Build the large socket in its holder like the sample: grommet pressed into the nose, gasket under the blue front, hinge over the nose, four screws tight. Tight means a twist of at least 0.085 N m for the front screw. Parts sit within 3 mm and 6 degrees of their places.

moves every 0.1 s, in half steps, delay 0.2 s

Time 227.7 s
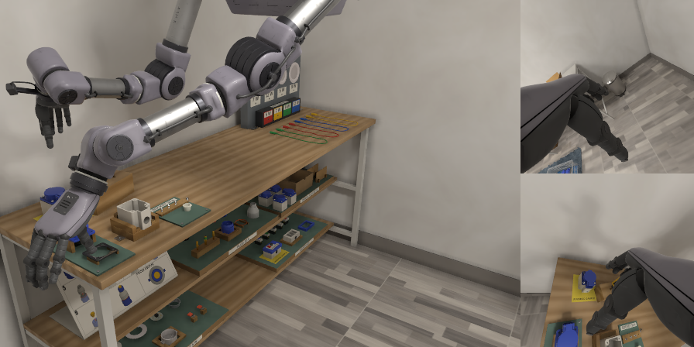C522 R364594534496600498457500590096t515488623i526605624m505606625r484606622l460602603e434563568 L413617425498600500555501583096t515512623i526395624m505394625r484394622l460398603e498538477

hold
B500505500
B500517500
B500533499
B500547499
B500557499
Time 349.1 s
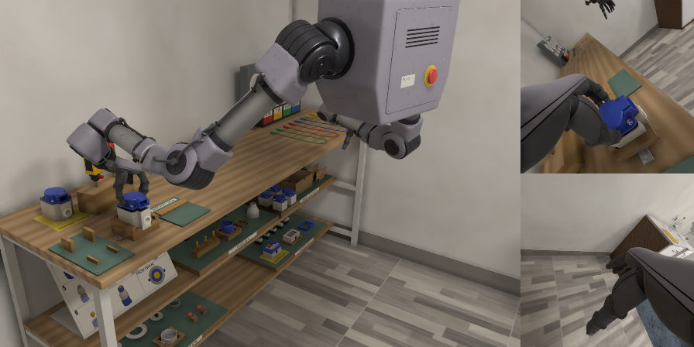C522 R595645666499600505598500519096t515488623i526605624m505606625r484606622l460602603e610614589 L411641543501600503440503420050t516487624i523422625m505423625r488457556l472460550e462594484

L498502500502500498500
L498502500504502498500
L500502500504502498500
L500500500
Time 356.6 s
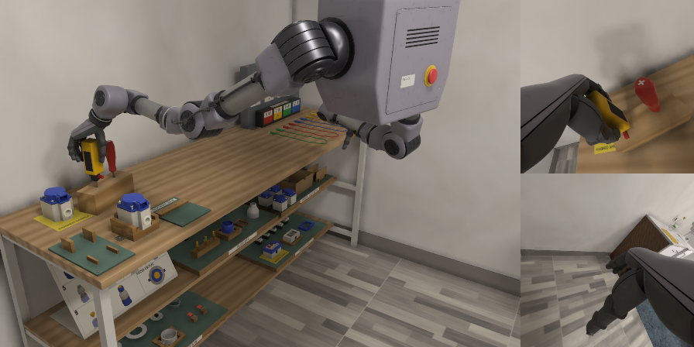C522 R595645666499600505598500519096t515488623i526605624m505606625r484606622l460602603e610614589 L372626580500600500594500465045t515483625i523423626m505423626r487423622l466426609e464580529

Lt500495500i499506500m500506500r500505500l501505500
Lt501491498i500505499m500503499r501506500l500502500
Lt503469490i499516495m500508497
Lt506451478i498526491m500513495
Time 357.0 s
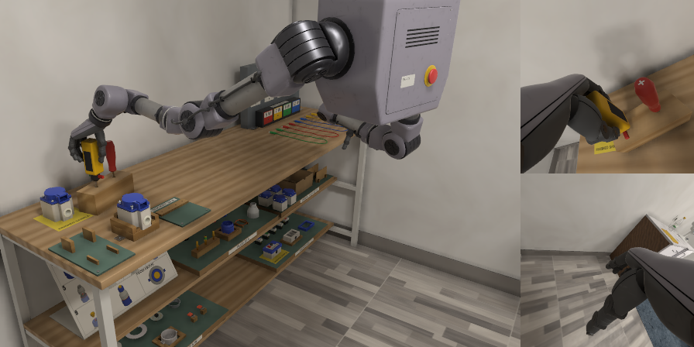C522 R595645666499600505598500519096t515488623i526605624m505606625r484606622l460602603e610614589 L372626580500600500594500465039t515481625i523427626m505427626r487429622l468432609e464580529

Lt507447473i498530489m500516494r501508498
Lt507448473i497532489m500518494r501509497
Li497532488m500519494l500502500
hold
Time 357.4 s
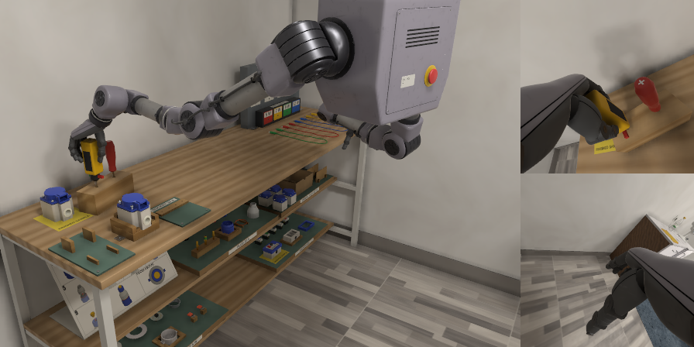C522 R595645666499600505598500519096t515488623i526605624m505606625r484606622l460602603e610614589 L372626580500600500594500465035t515477624i523427625m505426625r487432622l468432609e464580529

hold
hold
L500478500
L500454500
L498426500
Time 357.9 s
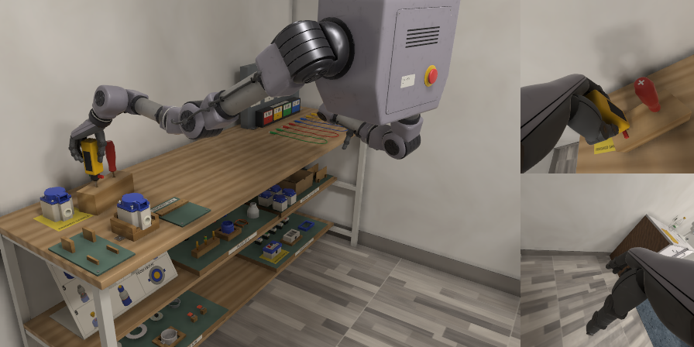C522 R595645666499600505598500519096t515488623i526605624m505606625r484606622l460602603e610614589 L373625580500600500594500465035t515477624i523427625m505427626r487432622l468434609e464580529

L498412498
L509408491
L523418482
L540434469
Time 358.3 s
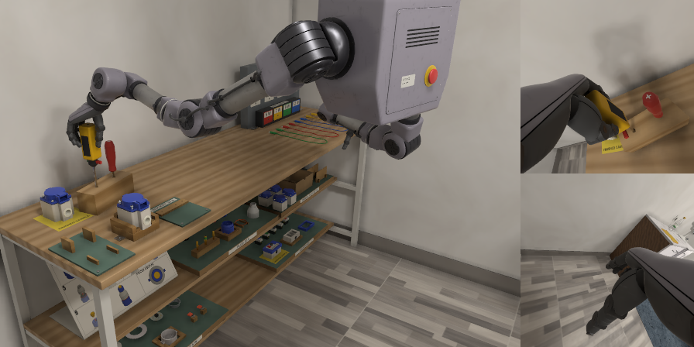C522 R595645666499600505598500519096t515488623i526605624m505606625r484606622l460602603e610614589 L373609580500600500594500465035t515477624i523427625m505427626r487432621l468434609e463579529

L553446460500502500500
L564462453500510498500
L568476449498520498500
L568488445498528498500
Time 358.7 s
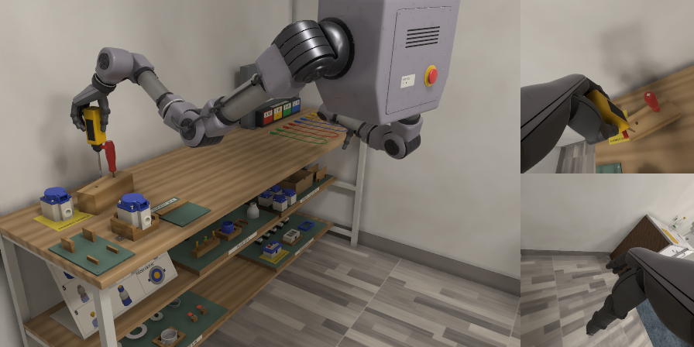C522 R595645666499600505598500519096t515488623i526605624m505606625r484606622l460602603e610614589 L382598573499600500593501464035t515477624i523427625m505427626r487432621l468434609e465584525

L571496443498532498500
L571500443498536496500
L570500445498536496500
L566500449498534496500
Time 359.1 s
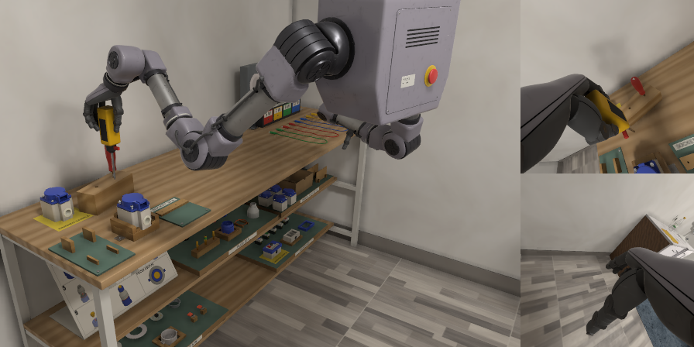C522 R595645666499600505598500519096t515488623i526605624m505606625r484606622l460602603e610614589 L398596561500600499583500444035t515477624i523427625m505427626r487432621l468434609e468596506

L560504454498530498500
L538516471500520498500
L517524487500510498500
L504518498
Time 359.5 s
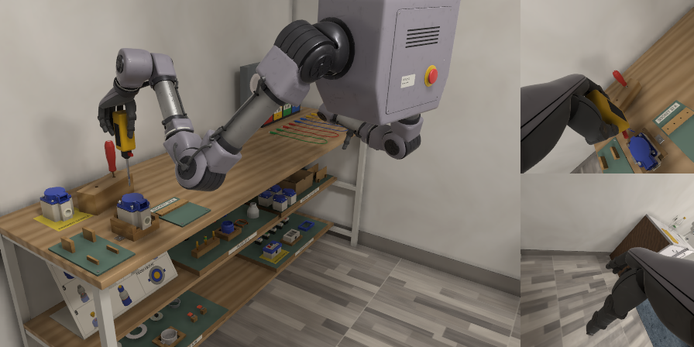C522 R595645666499600505598500519096t515488623i526605624m505606625r484606622l460602603e610614589 L410597552501600498570498428035t515477624i523427625m505427626r487432621l468434609e468599488

hold
hold
hold
hold
L500500500
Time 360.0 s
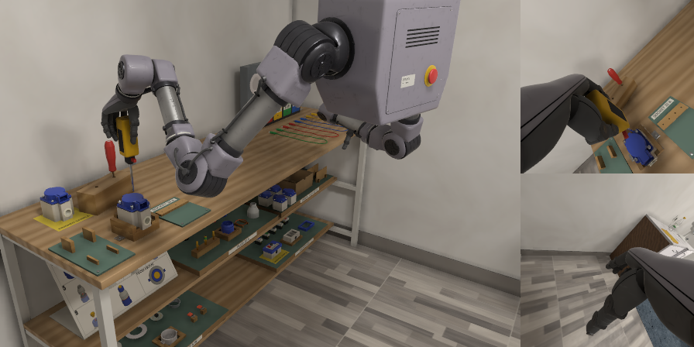C522 R595645666499600505598500519096t515488623i526605624m505606625r484606622l460602603e610614589 L410600552501600498569498427035t515477624i523427625m505427626r487432621l468434609e469600486

L498504502
L498508504
L500508504
L500510502
L498510500
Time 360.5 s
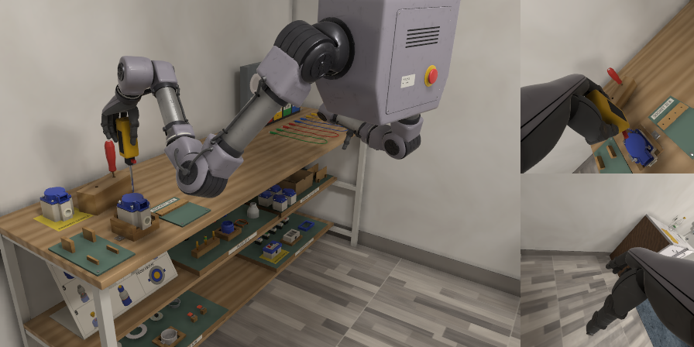C522 R595645666499600505598500519096t515488623i526605624m505606625r484606622l460602603e610614589 L410601552501600498569498427035t515477624i523427625m505427626r487432621l468434609e469600486

L498510500
L500506502
L500508502
L500510500
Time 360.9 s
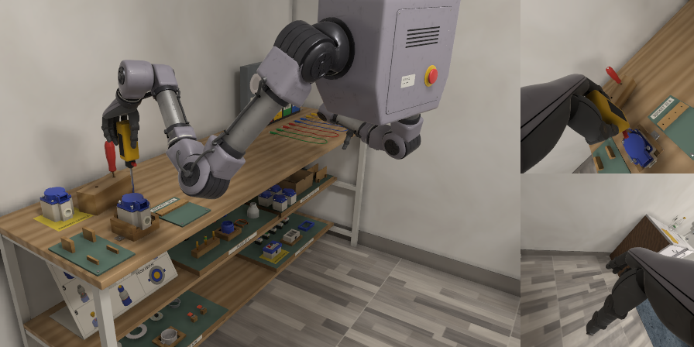C522 R595645666499600505598500519096t515488623i526605624m505606625r484606622l460602603e610614589 L410603552501600499569498427035t515477624i523427625m505427626r487432621l468434609e470601486

L502512498500502498500
hold
L502512498
hold
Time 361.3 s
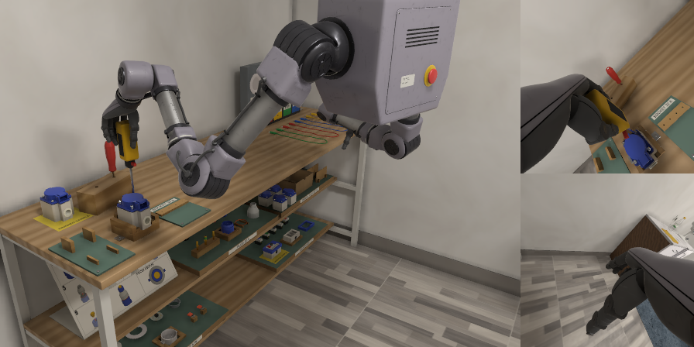C522 R595645666499600505598500519096t515488623i526605624m505606625r484606622l460602603e610614589 L410603553501600499568498427035t515477624i523427625m505427626r487432621l468434609e470601486

L502512498498502500500
Lt509449472m500519493r500507498
L502512498
hold
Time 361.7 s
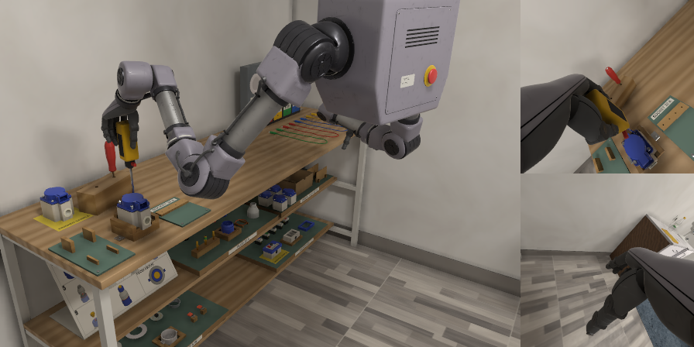C522 R595645666499600505598500519096t515488623i526605624m505606625r484606622l460602603e610614589 L410604553501600498568498426035t515477624i523427625m505427626r487432621l468434609e470601486

L504512498
L504512498500502500500
L502512498
L502514498t505449473i497533488
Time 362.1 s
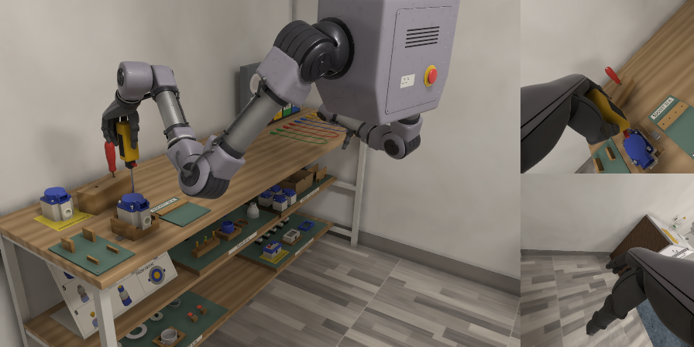C522 R595645666499600505598500519096t515488623i526605624m505606625r484606622l460602603e610614589 L410604553501600498568498426035t517477624i523427625m505427625r487433621l468434609e470601486

hold
hold
L502514498500502498500
hold
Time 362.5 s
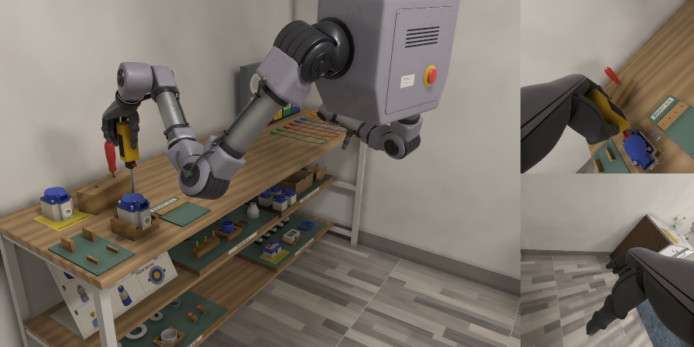C522 R595645666499600505598500519096t515488623i526605624m505606625r484606622l460602603e610614589 L410604553501600498567498426035t516477624i523427625m505427625r487433621l468434609e470601486

hold
hold
L504514498
L502514498500502500500
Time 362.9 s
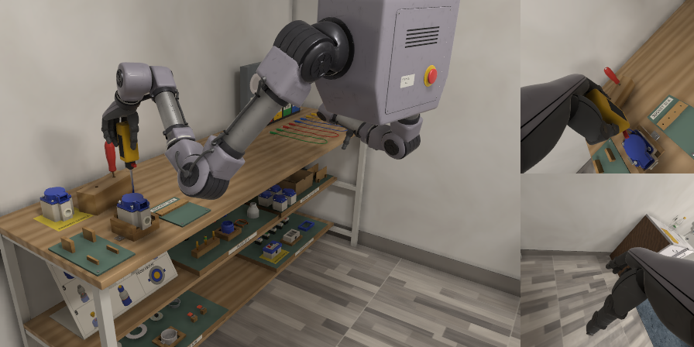C522 R595645666499600505598500519096t515488623i526605624m505606625r484606622l460602603e610614589 L410604553501600499566498425035t516477624i523427625m505427625r487433621l468434609e470601485

hold
hold
L504514498
hold
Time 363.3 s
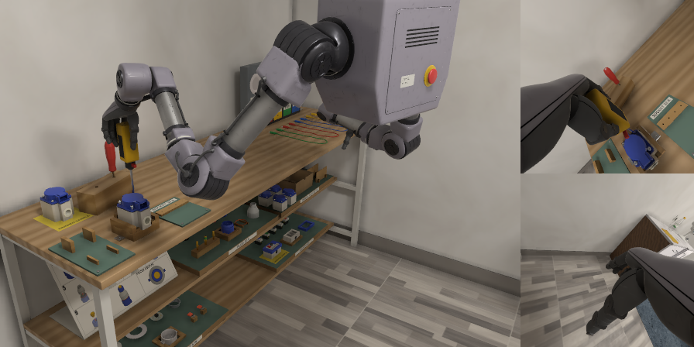C522 R595645666499600505598500519096t515488623i526605624m505606625r484606622l460602603e610614589 L409605553501600499566498425035t516477624i523427625m505427625r487433621l468434609e470601485

L504514498500502500500
hold
hold
hold
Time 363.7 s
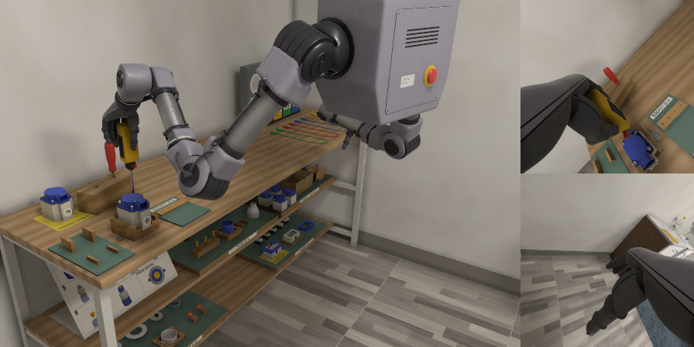C522 R595645666499600505598500519096t515488623i526605624m505606625r484606622l460602603e610614589 L410605553501600499565498424035t516477624i523427625m505427625r487433621l468434609e470601485

L502512498498502498500
hold
L502512498
L502512498500502500500
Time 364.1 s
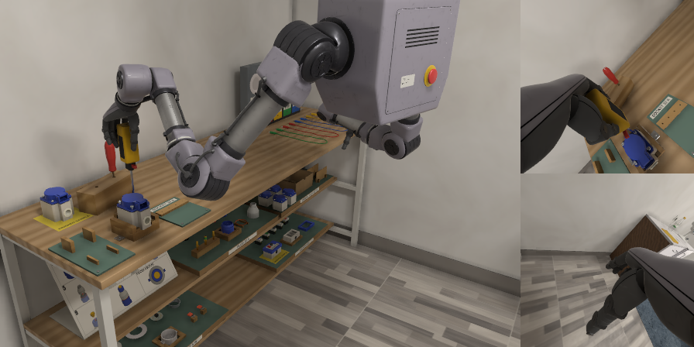C522 R595645666499600505598500519096t515488623i526605624m505606625r484606622l460602603e610614589 L410605553501600498565498424035t516477624i523427626m505427625r487433621l468434609e470601485

Lt504449473r500505499
hold
L502498500500500500500
Lt498448473i497534487m500516494r500503500
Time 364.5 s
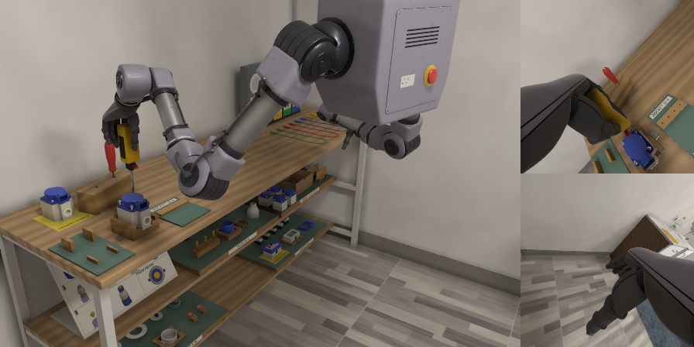C522 R595645666499600505598500519096t515488623i526605624m505606625r484606622l460602603e610614589 L410605553501600499565498424035t521477624i523427626m505429625r488436621l468434609e470601485

hold
hold
Lt496448472r500499500
L500500500500496500500
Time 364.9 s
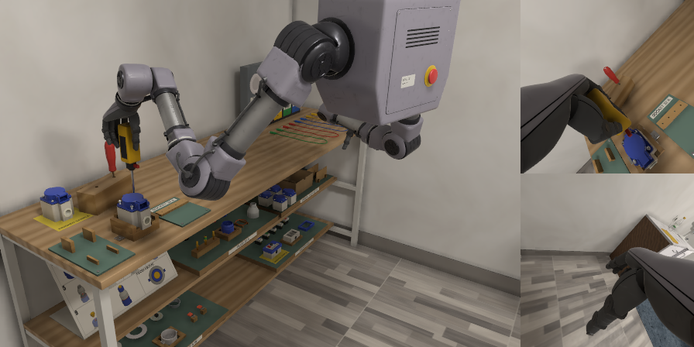C522 R595645666499600505598500519096t515488623i526605624m505606625r484606622l460602603e610614589 L410605552501600499566498425035t522477624i523426626m505429625r488437621l468434609e470601485

L500500500500484500500
L498500500500474500500t497449473r500505499
L498500502500468500500
L496500500500468500500
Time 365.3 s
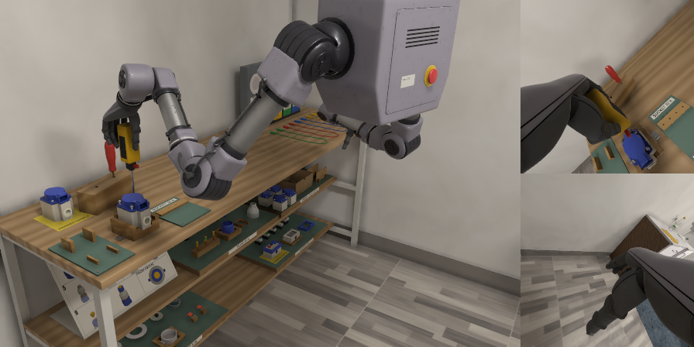C522 R595645666499600505598500519096t515488623i526605624m505606625r484606622l460602603e610614589 L410605553501600499573498432035t517477624i523427626m505428625r488434622l468434609e473603489

L498500500498468500500i497533488m500519493r501509497
L498500500498476500500
L498498500500484500500
L498496500500492500500t511450475i498530489
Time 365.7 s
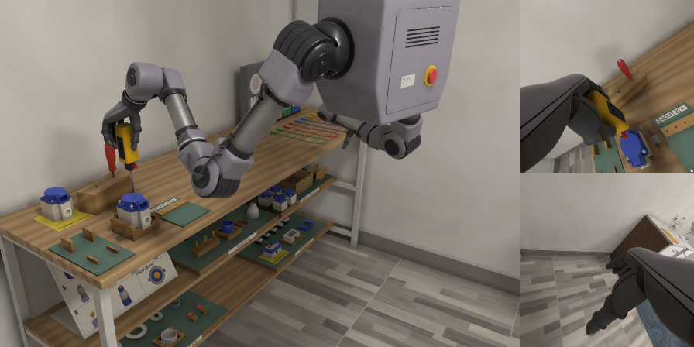C522 R595645666499600505598500519096t515488623i526605624m505606625r484606622l460602603e610614589 L409605553501600499586498449035t509477624i523428626m505426626r487431623l468434609e476605495

L500494500498496500500
L500492504498498498500t514449475
L498488504
L498490504t514449474
